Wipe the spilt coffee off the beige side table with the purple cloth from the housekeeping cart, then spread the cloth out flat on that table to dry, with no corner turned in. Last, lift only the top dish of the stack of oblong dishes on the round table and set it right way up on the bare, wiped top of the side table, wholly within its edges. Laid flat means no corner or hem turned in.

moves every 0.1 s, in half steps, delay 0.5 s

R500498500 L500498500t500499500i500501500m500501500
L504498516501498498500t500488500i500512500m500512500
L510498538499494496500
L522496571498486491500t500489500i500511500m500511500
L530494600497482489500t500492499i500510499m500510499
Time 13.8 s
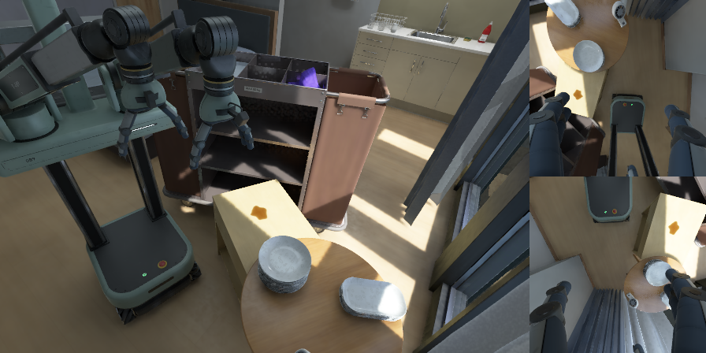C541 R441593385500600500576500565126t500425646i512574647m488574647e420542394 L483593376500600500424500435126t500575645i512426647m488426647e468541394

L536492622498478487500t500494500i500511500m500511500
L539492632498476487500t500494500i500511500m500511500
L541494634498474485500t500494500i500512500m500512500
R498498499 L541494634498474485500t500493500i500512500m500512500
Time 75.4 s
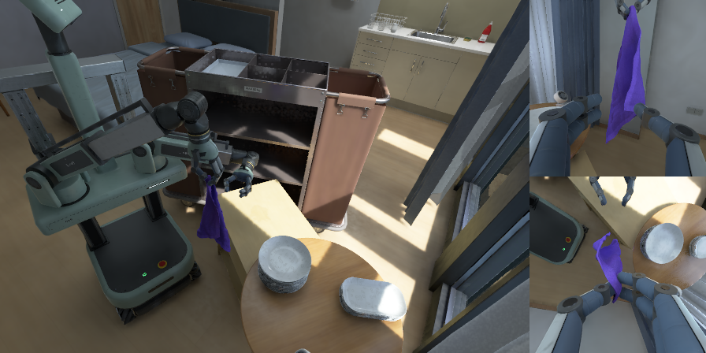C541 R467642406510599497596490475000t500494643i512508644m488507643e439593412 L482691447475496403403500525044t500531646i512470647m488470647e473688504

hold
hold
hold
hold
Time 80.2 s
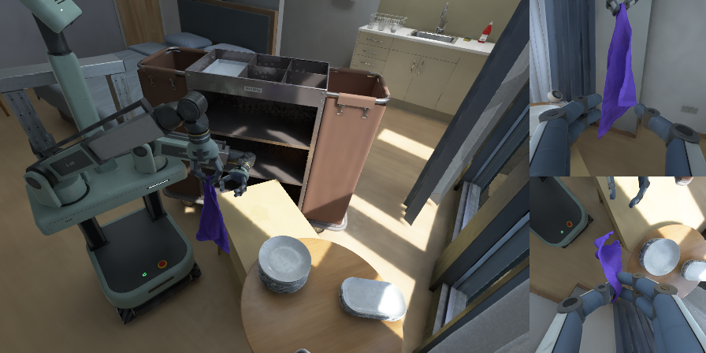C541 R467641406510599497599490514000t500494643i512507644m488507643e439593412 L475693450472496404404500528044t500531646i512470647m488470647e468689506

L498498499
hold
hold
hold
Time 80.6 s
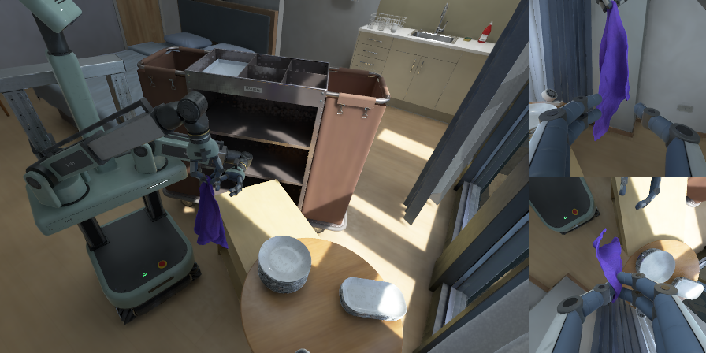C541 R467641406510599498595491530000t500494643i512507644m488507643e439593412 L471695452471496404404499529044t500531646i512470647m488470647e465691507

hold
hold
hold
hold
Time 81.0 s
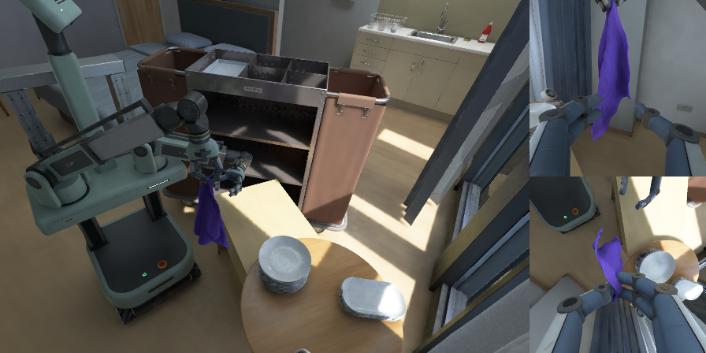C541 R467641406510599498595491530000t500494643i512507644m488507643e439593412 L471695452471496405404499529044t500531646i512470647m488470647e465691507

hold
hold
hold
hold
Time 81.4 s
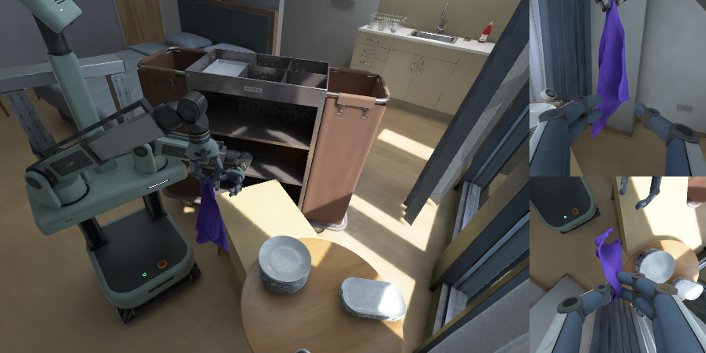C541 R467641406510599498595491530000t500494643i512507644m488507643e439593412 L471695452471496405404499529044t500531646i512470647m488470647e465691507

hold
hold
hold
hold
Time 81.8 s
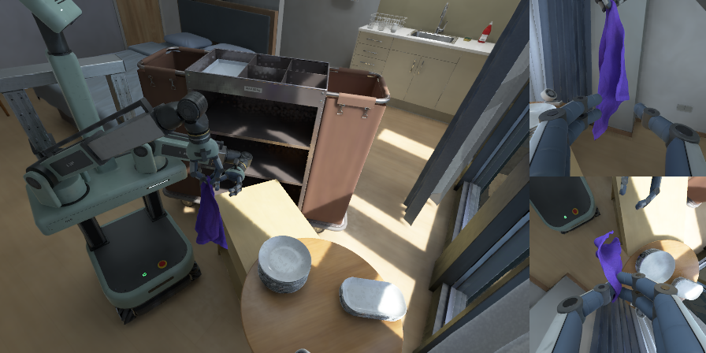C541 R467641406510599498595491530000t500494643i512507644m488507643e439593412 L471695452471496405404499529044t500531646i512470647m488470647e465691507

hold
hold
hold
hold
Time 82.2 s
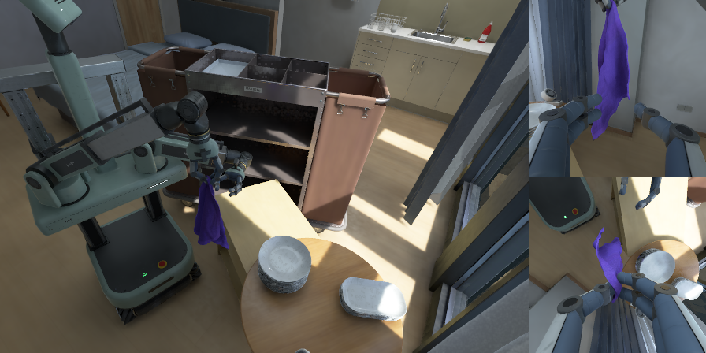C541 R467641406510599498595491530000t500494643i512507644m488507643e439593412 L471695452471496405404499529044t500531646i512470647m488470647e465691507

hold
hold
hold
hold
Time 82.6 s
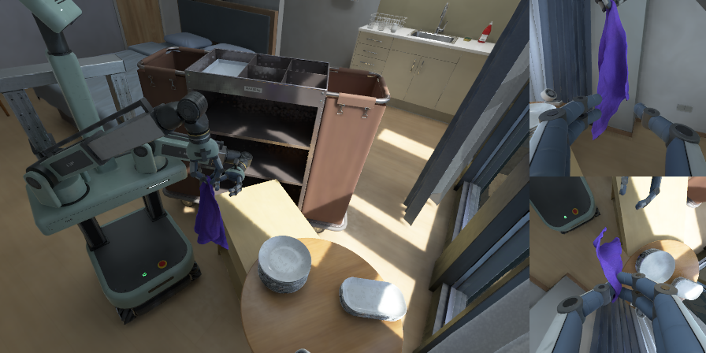C541 R467641406510599498595491530000t500494643i512507644m488507643e439593412 L471695452471496405404499529044t500531646i512470647m488470647e465691507

hold
hold
hold
hold
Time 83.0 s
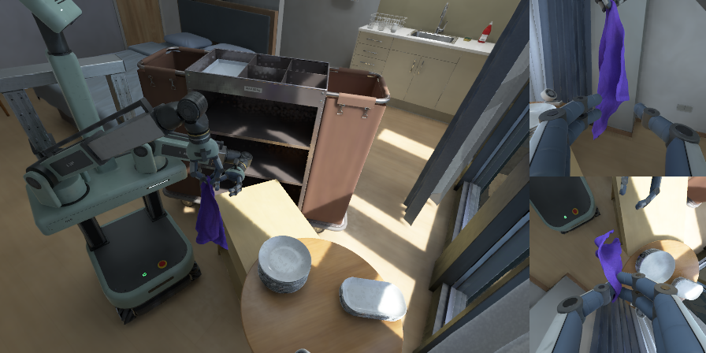C541 R467641406510599498595491530000t500494643i512507644m488507643e439593412 L471695452471496405404499529044t500531646i512470647m488470647e465691507

hold
hold
hold
hold
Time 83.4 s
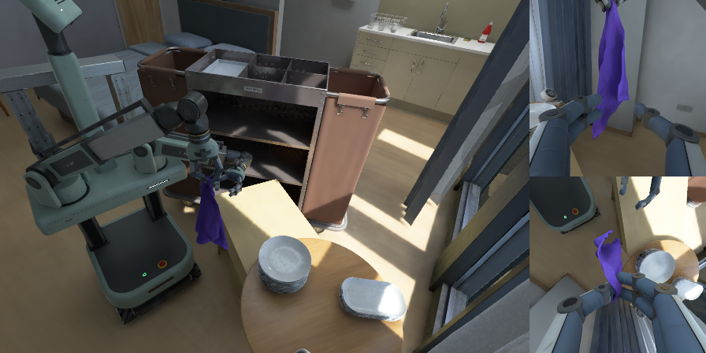C541 R467641406510599498595491530000t500494643i512507644m488507643e439593412 L471695452471496405404499529044t500531646i512470647m488470647e465691507

hold
hold
hold
hold
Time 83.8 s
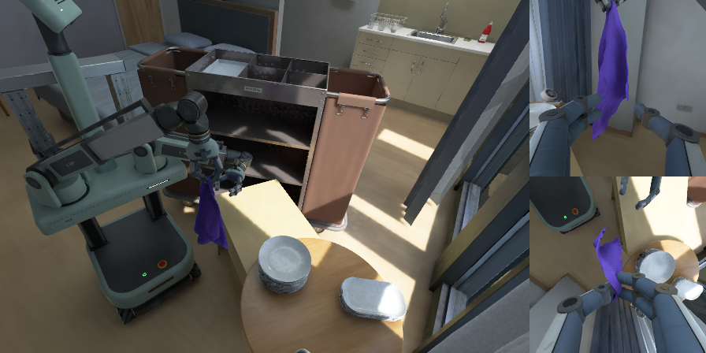C541 R467641406510599498595491530000t500494643i512507644m488507643e439593412 L471695452471496405404499529044t500531646i512470647m488470647e465691507

hold
hold
hold
hold
L490498485505506505500t500497499i500503499m500502499
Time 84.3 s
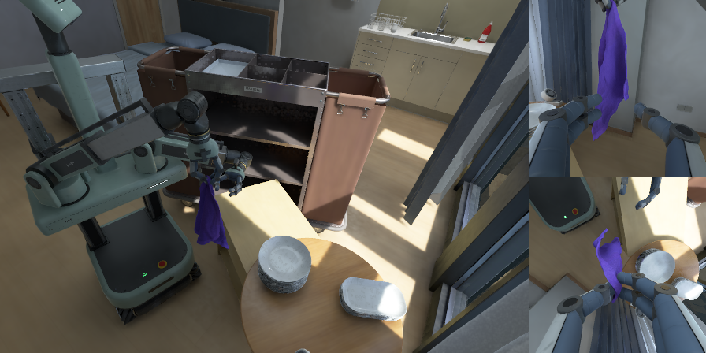C541 R467641406510599498595491530000t500494643i512507644m488507643e439593412 L471695452471496405404499529044t500531646i512470647m488470647e465691507

L478498467509512511500t500491498i500507499m500507499
L464498444507520504500t500495499i500503499m500503499
L456498429502522494500t500490498i500508499m500508499
L452498422499522489500t500504501i500497501m500498501
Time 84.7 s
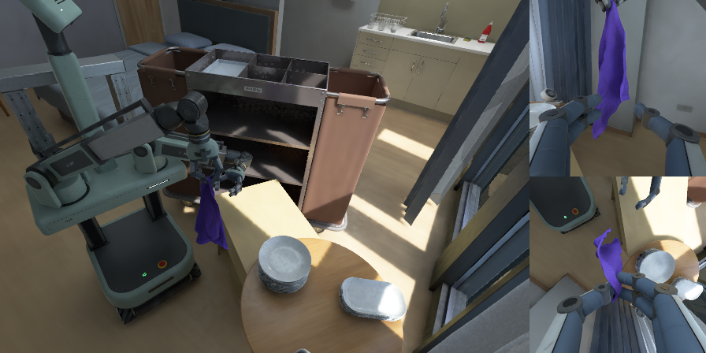C541 R467641406510599498595491530000t500494643i512507644m488507643e439593412 L471695452471496405404499529044t500531646i512470647m488470647e465691507

L453500422500518492500i500497501
L458500428m500496501
L464498436501506498500
L468498443
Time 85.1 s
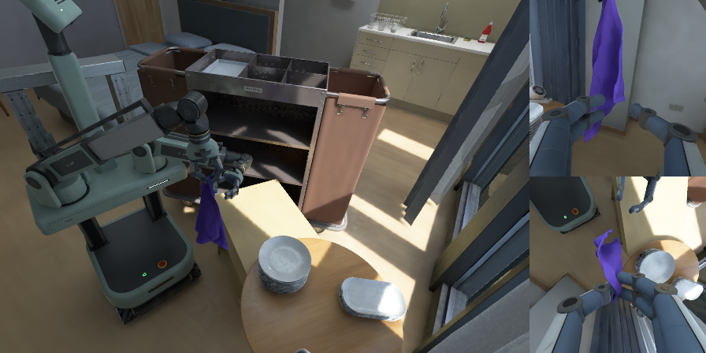C541 R467641406510599498595491530000t500494643i512507644m488507643e439593412 L466695444462498408408496538033t500525644i512475646m488474646e465689500

L474498451
L482498468
hold
hold
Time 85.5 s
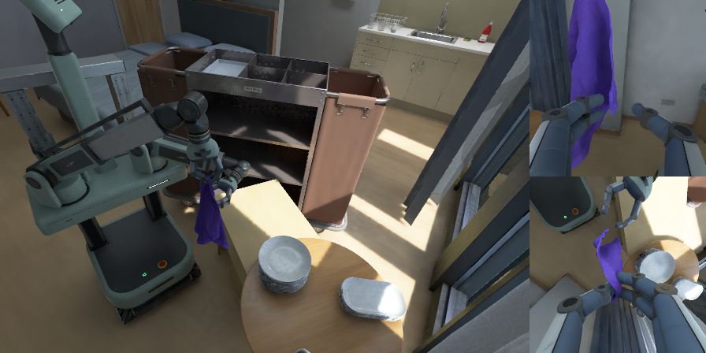C541 R467641406510599498595491530000t500494643i512507644m488507643e439593412 L459695433455500411411499545039t500529645i512473647m488472647e464689490

hold
hold
hold
hold
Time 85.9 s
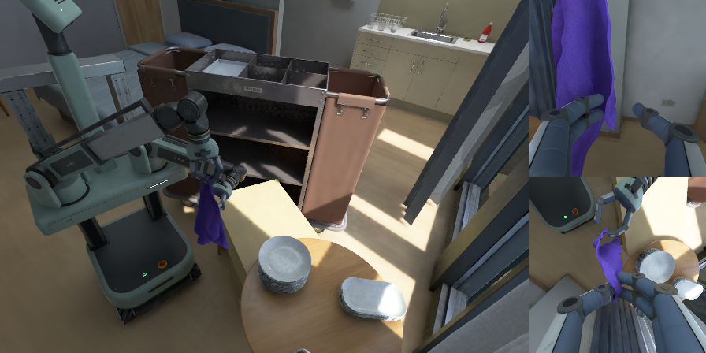C541 R467641406510599498595491530000t500494643i512507644m488507643e439593412 L455695426454500411411500546040t500529645i512472647m488472647e459688483

hold
L496502493t500495500i500505500m500505500
L494506486
Li500505500m500505500
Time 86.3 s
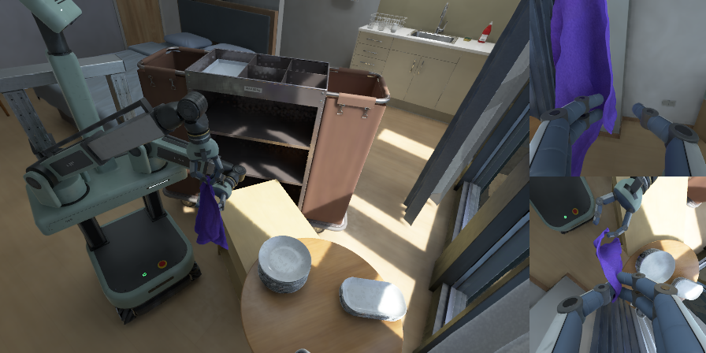C541 R467641406510599498595491530000t500494643i512507644m488507643e439593412 L455695426454500411411500546040t500529645i512472647m488472647e459688483

L496502493t500495500i500505500m500505500
Lt500496500i500505500m500505500
Lt500496500i500505500m500505500
Lt500496500i500505500m500505500
Lt500496500i500505500m500505500
Lt500496500i500505500m500505500
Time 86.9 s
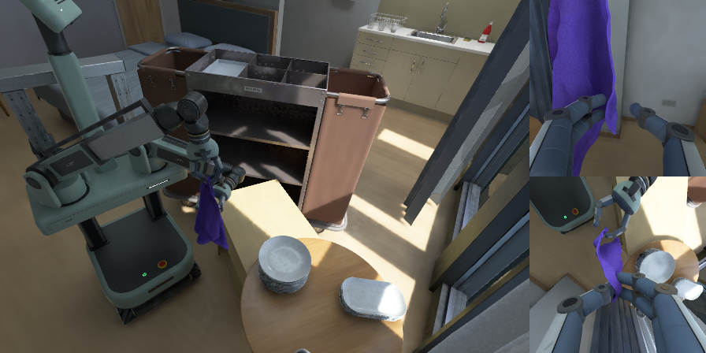C541 R467641406510599498595491530000t500494643i512507644m488507643e439593412 L455696424454500411411500546030t500524645i512477647m488477647e459689482

Lt500496500i500505500m500505500
Lt500496500i500505500m500505500
Lt500496500i500505500m500505500
Lt500496500i500506500m500505500
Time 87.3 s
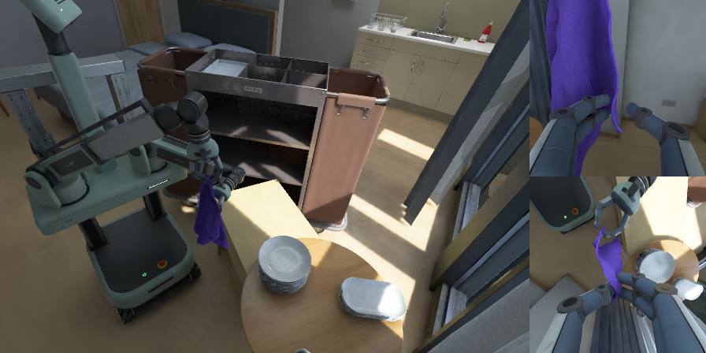C541 R467641406510599498595491530000t500494643i512507644m488507643e439593412 L454696424454500411411500546020t500520645i512483647m488482647e459689482

Lt500496500i500506500m500505500
Lt500496500i500506500m500505500
Lt500496501i500506500m500505500
Lt500496501i500506500m500506500
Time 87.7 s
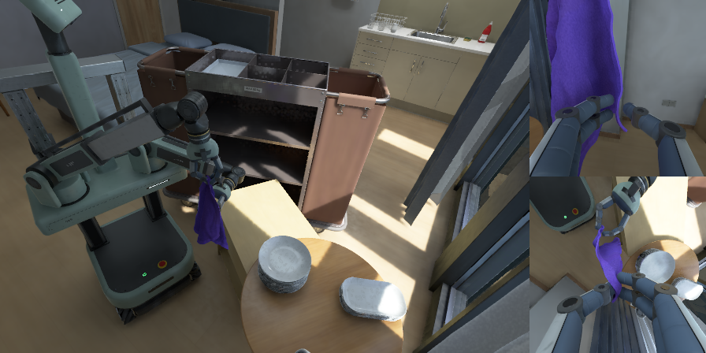C541 R467641406510599498595491530000t500494643i512507644m488507643e439593412 L454696424454500411411500546010t500515645i512488647m488488647e459689482

Lt500495500m500506500
Lt500493499
Lt500491496i500508496m500506497
Lt500479489i500518491m500516492
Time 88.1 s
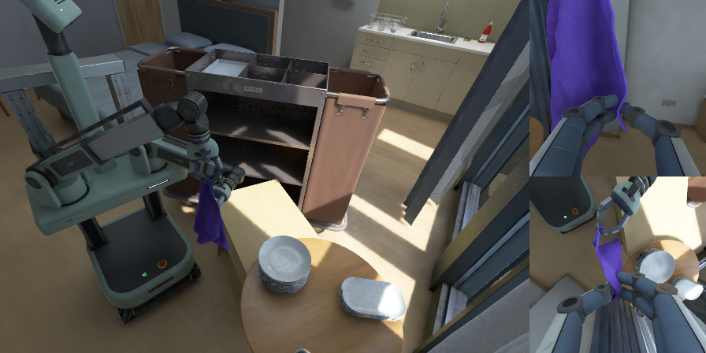C541 R467641406510599498595491530000t500494643i512507644m488507643e439593412 L454696424454500411411500546000t500510645i512494647m488493647e459689482

Lt500469481i500526485m500525486
Lt500467478i500528483m500527484
hold
hold
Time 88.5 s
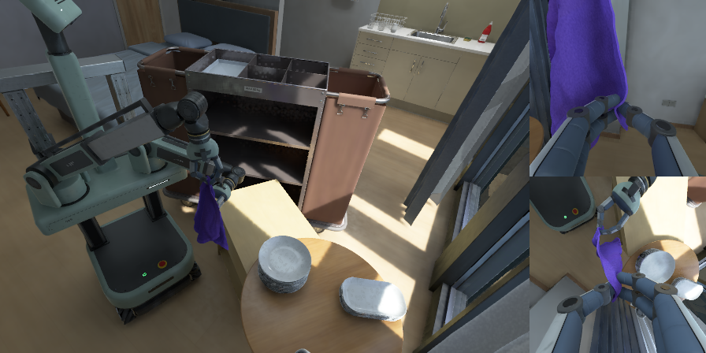C541 R467641406510599498595491530000t500494643i512507644m488507643e439593412 L454696424454500411411500546000t500509647i512495649m488495648e459689482

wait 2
R513502512499498496500 L518490509509496498500
R530506525500496492500 L538480521518492497500
R549512541500494485500 L566466539530486496500
R560516552501492482500 L585458551539482494500
R568520561502492478500 L598452563545478494500
R573524566502490478500 L601450570548476493500
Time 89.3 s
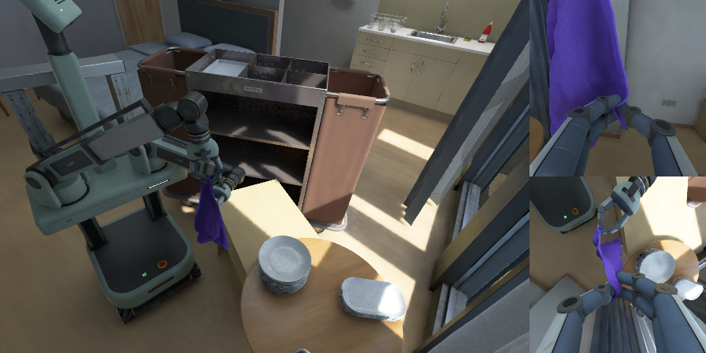C541 R467642406511599498595491530000t500494643i512507644m488507643e439593412 L455696424454501411411499546000t500508646i512496648m488496647e459689482

R573530571502490478500 L598452578550476493500
R573532573502490478500 L592456584550476491500
R570534574502490478500 L586460593550476491500
R569538574502490480500 L578464599550474491500
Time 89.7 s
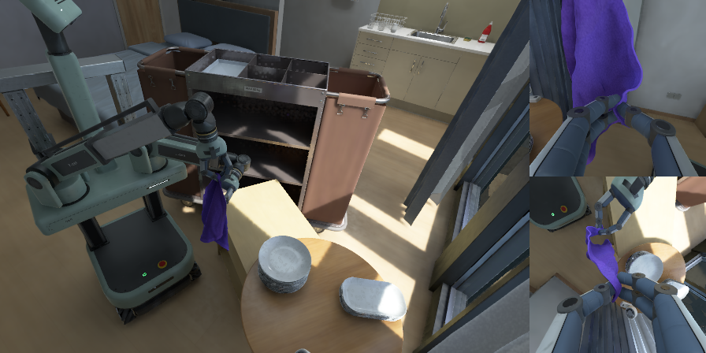C541 R477644414520598499592482534000t500494643i512507644m488507643e443596419 L468690432463521409407494537000t500508646i512496648m488496647e466675489

R566540575502490480500 L569468607550474491500
R564544576502490478500 L564472612550476491500
R561546578502490478500 L557476614550476493500
R559548579502490478500 L552480617550476493500
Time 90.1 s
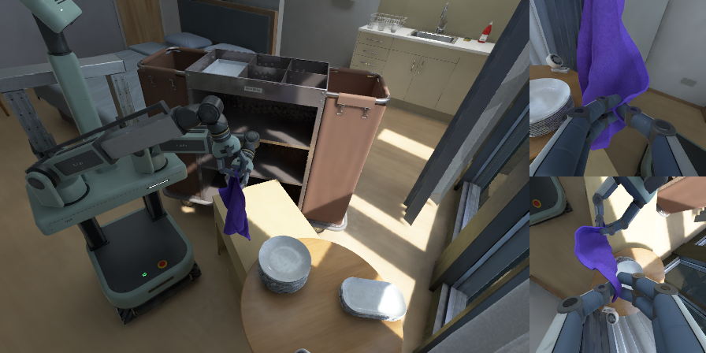C541 R488649425531595501588472539000t500494643i512507644m488507643e447601426 L483684444475545414403490523000t500508646i512497648m488497647e472661495

R555550578502490478500 L543486620550476493500
R553554577502490478500 L535490624550476491500
R550556579503490476500 L523494625552476492500
R548558578503492476500 L512498626552476492500
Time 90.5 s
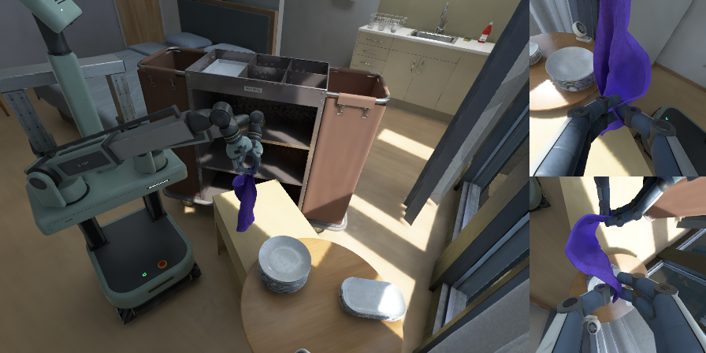C541 R502657440543590504580460544000t500494643i512507644m488507643e452612438 L497679466491572431400491503000t500507646i512497648m488497647e478641505

R547558578501492475500 L497504626552478492500
R545558575501492475500 L487510627550478491500
R544556573501490473500 L482516624550478491500
R545554567504492470500 L485518618548478491500
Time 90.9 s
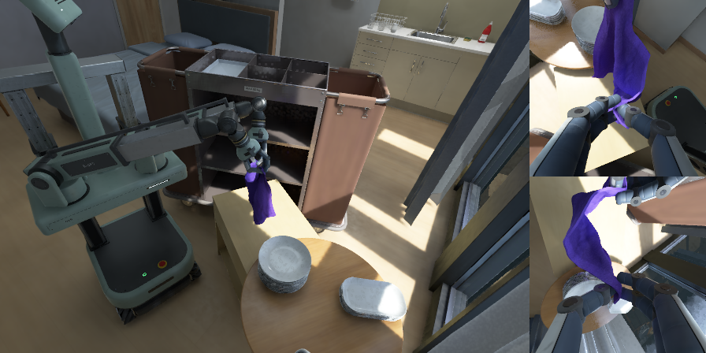C541 R511667454554584508572450548000t500494643i512507644m488507643e455623448 L504678488503589454401496487000t500507646i512497648m488497647e479632512

R548546559505494466500 L502520609543480489500
R550540552507496462500 L524520598537484486500
R548534543507496462500 L546520580528490483500
R546530536507498462500 L559518563522494481500
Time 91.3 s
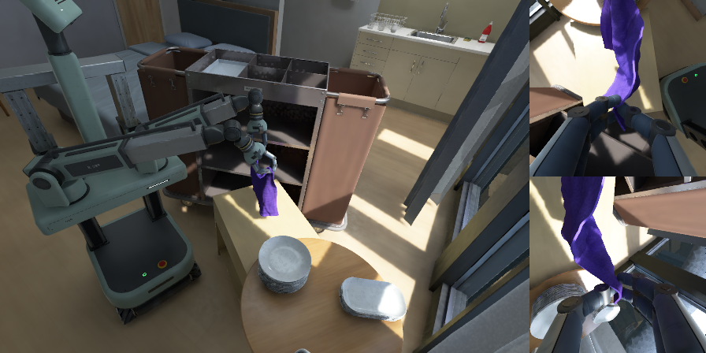C541 R520677467565575511562440551000t500494643i512507644m488507643e456636457 L504680510512598483404507474000t500507646i512497648m488497647e473629516

R544524529508498463500 L567514548516498482500
R540520526508500463500 L570512539512498480500
R540518522508500465500 L571510535509500482500
R536516521505500466500 L568512530509500482500
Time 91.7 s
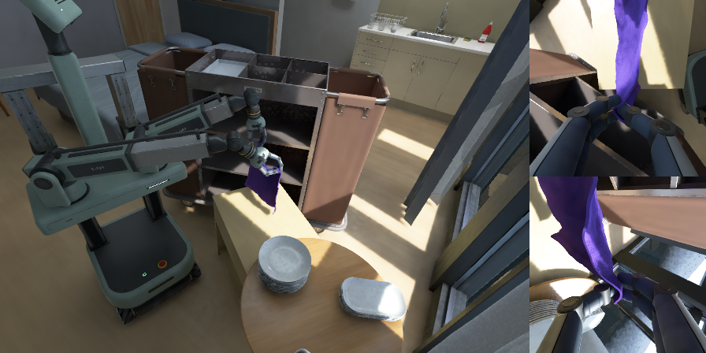C541 R528683476577563515548429551000t500494643i512507644m488507643e456647462 L505683527518598504408519467000t500507646i512497648m488497647e471631518

R534514518506500471500 L561510528509500484500
R527510514505500474500 L550508522506500485500
R519508507 L532504513505500491500
hold
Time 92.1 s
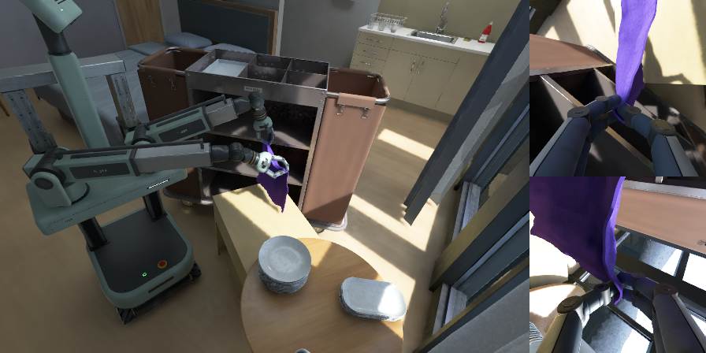C541 R536688482588544518531418548000t500494643i512507644m488507643e457660466 L517686536529595513411531468000t500507646i512497648m488497647e476635521

R502500501501500496500
R498498499
L498496499
hold
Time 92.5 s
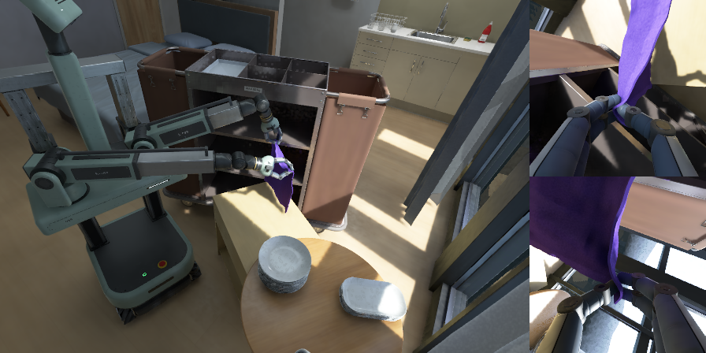C541 R542690485594527519516412545000t500494643i512507644m488507643e460672469 L528688541537591517414541469000t500507646i512497648m488497647e482639524

hold
hold
hold
hold
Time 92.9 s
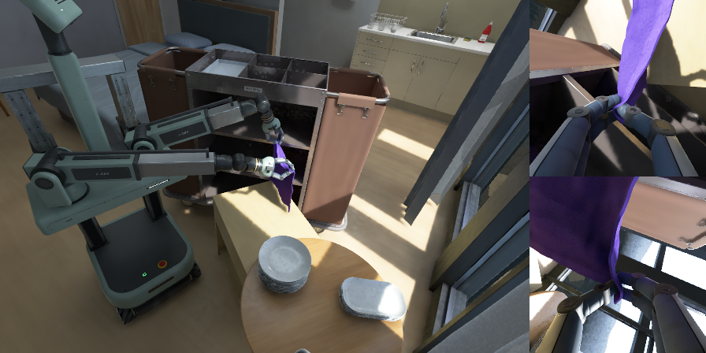C541 R542690485595526519515412544000t500494643i512507644m488507643e460673469 L529688541538591518414542470000t500507646i512497648m488497647e482639524

hold
hold
hold
hold
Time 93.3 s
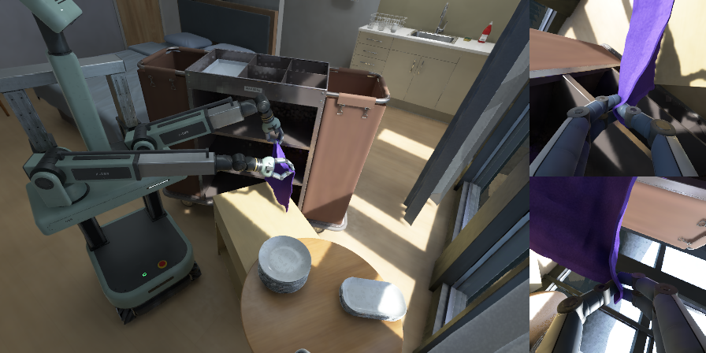C541 R542690485595526519515412544000t500494643i512507644m488507643e460673469 L529688541538591518414542470000t500507646i512497648m488497647e482639524

hold
hold
hold
hold
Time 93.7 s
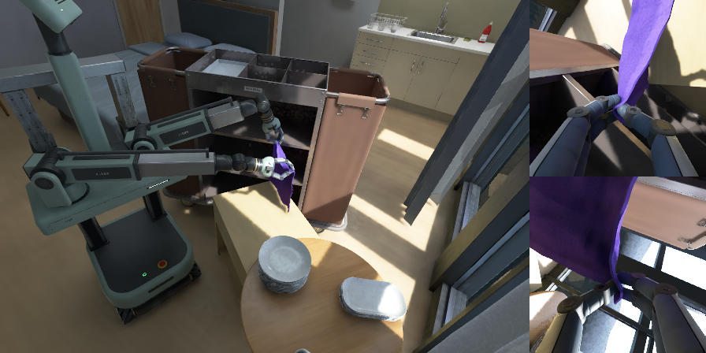C541 R542690485595526519515412544000t500494643i512507644m488507643e460673469 L529688541538591518414542470000t500507646i512497648m488497647e482639524

hold
hold
hold
hold
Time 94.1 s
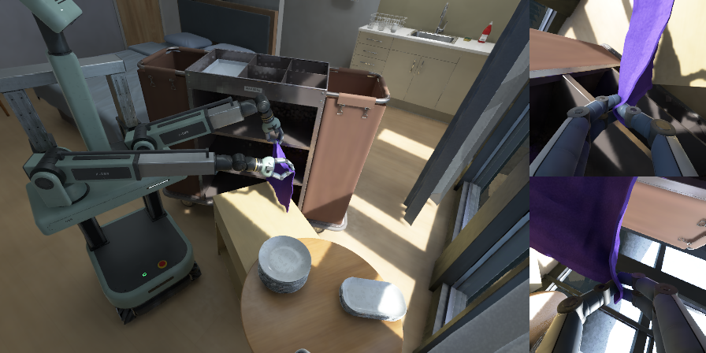C541 R542690485595526519515412544000t500494643i512507644m488507643e460673469 L529688541538591518414542470000t500507646i512497648m488497647e482639524

hold
hold
hold
hold
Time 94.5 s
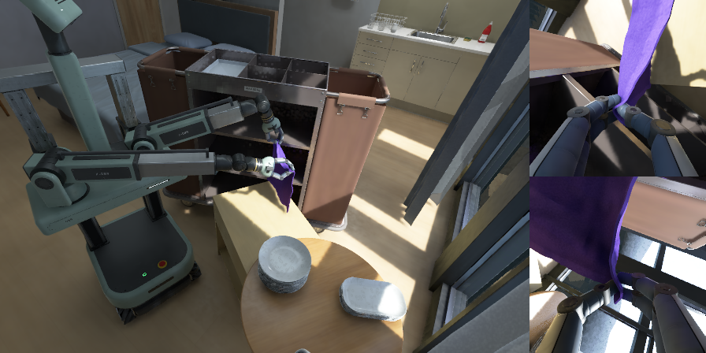C541 R542690485595526519515412544000t500494643i512507644m488507643e460673469 L529688541538591518414542470000t500507646i512497648m488497647e482639524

hold
hold
hold
hold
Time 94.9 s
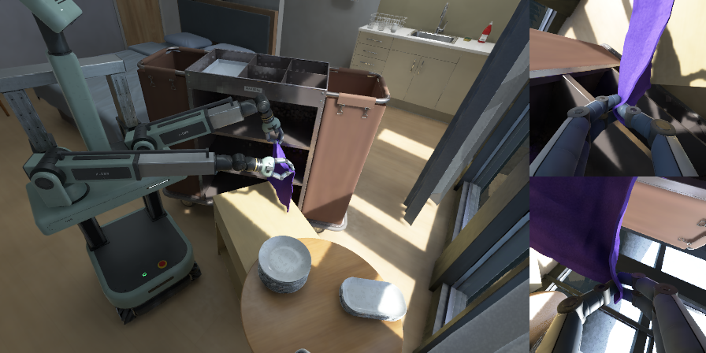C541 R542690485595526519515412544000t500494643i512507644m488507643e460673469 L529688541538591518414542470000t500507646i512497648m488497647e482639524

hold
hold
hold
R498516491 L498518491
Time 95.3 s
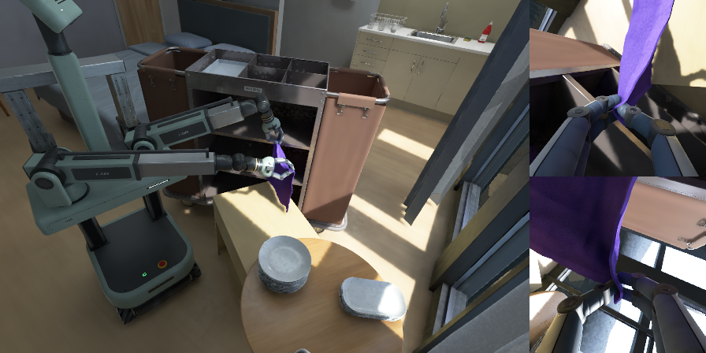C541 R542690485595526519515412544000t500494643i512507644m488507643e460673469 L529688541538591518414542470000t500507646i512497648m488497647e482639524

R494536484499500502500 L495540482
R483550472497500510500 L479556471499500502500
R471550465495502519500 L461558462499500504500
R456540458491502533500 L435546457496500505500
R446530458488502542500 L418536454496500507500
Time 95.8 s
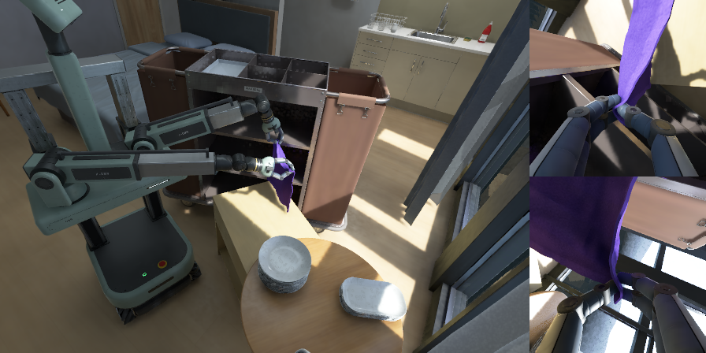C541 R542691485595526519515412545000t500494643i512507644m488507643e460674469 L529688541538591518414542470000t500507646i512497648m488497647e482639524

R438524455486502548500 L407532455495500511500
R433528456488504551500 L405536454494500515500
R435540459489504547500 L410546458491500518500
R438554464490502543500 L417556462490500520500
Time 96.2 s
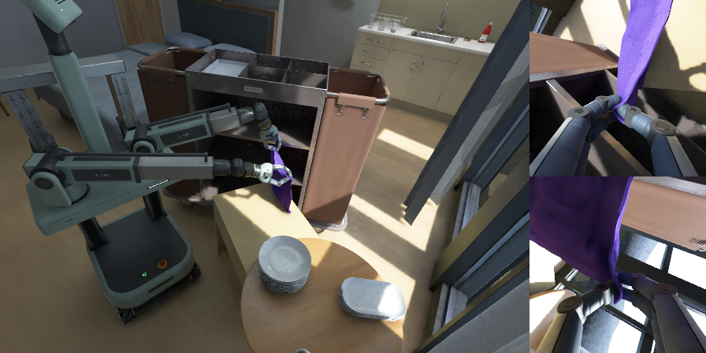C541 R538700480592535518523415547000t500494643i512507644m488507643e457676465 L523698536536592517414540469000t500507646i512497648m488497647e477647519

R442568469490502535500 L424568468489500524500
R445576474492500529500 L432576470489500526500
R448580477496500522500 L435580473488500528500
R450580478497500518500 L439580474490500528500
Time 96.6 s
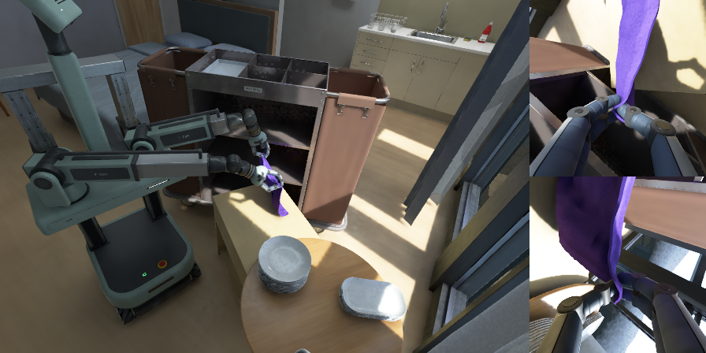C541 R527706473579560513546428552000t500494643i512507644m488507643e454668461 L508705528530594514411533468000t500507646i512497648m488497647e465651514

R450580478498500516500 L438580476492498529500
R450578479496502513500 L441578475496498528500
R450576479496502513500 L443578475498498529500
R450572479497500512500 L444576476503500528500
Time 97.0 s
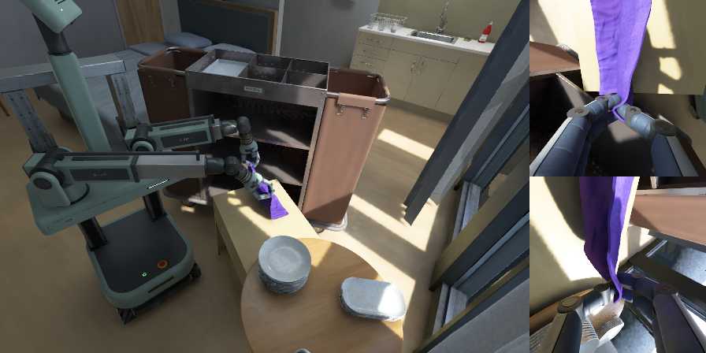C541 R517718468567574509559440555000t500494643i512507644m488507643e452672459 L495718523516598508407518466000t500507646i512497648m488497647e461660513

R450570479499500510500 L446574476504500528500
R450568479498500508500 L446572476507500525500
R448568479498500508500 L446572476508500523500
R448566479497500510500 L444570476507500521500
